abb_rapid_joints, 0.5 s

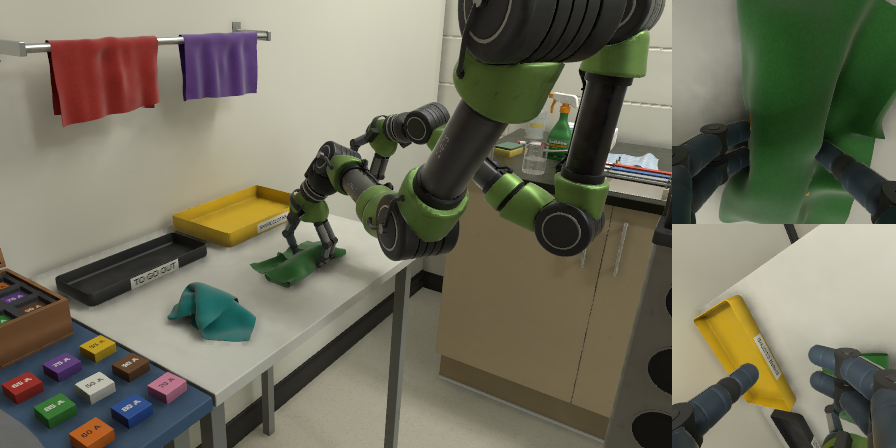R joints 5 -4 125 -11 -47 -158, 588 -273 172, 57 0 -82, -77 34 -54, 39, tips 0 -29 146, 12 28 146, -12 28 147. L joints -36 28 69 -26 -67 -136, 596 -99 17, -1 0 -100, 100 8 -1, 47, tips 0 32 144, 12 -32 146, -12 -32 146. Torso joints 660. Base. Camera -88 822 549, 52 -77 -37, -83 -56 2
T_ROB_R: MoveAbsJ [4.7,-4.2,124.8,-11.4,-47.4,-158.0], vmax, fine, tool0;
T_ROB_R: g_MoveTo 39.3;
T_ROB_R: Set_thumb [0.0,-28.8,145.6];
T_ROB_R: Set_index [11.5,27.5,146.4];
T_ROB_R: Set_middle [-11.5,27.7,146.7];
T_ROB_L: MoveAbsJ [-36.0,27.6,69.3,-26.5,-67.3,-135.6], vmax, fine, tool0;
T_ROB_L: g_MoveTo 46.8;
T_ROB_L: Set_thumb [0.0,31.8,144.5];
T_ROB_L: Set_index [11.5,-32.2,146.4];
T_ROB_L: Set_middle [-11.5,-31.8,146.1];
Set_torso [660.4];
Set_base [0.0,0.0,0.0];

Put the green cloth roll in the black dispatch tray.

T_ROB_R: g_MoveTo 39.4;
T_ROB_R: Set_thumb [0.0,-28.4,145.6];
T_ROB_R: Set_index [11.5,27.7,146.3];
T_ROB_R: Set_middle [-11.5,27.1,146.7];
T_ROB_L: MoveAbsJ [-35.9,27.7,69.0,-26.3,-67.4,-135.6], vmax, fine, tool0;
T_ROB_L: g_MoveTo 31.6;
T_ROB_L: Set_thumb [0.0,19.7,141.9];
T_ROB_L: Set_index [11.5,-21.5,144.6];
T_ROB_L: Set_middle [-11.5,-21.8,144.5];
Set_base [0.1,0.0,0.0];
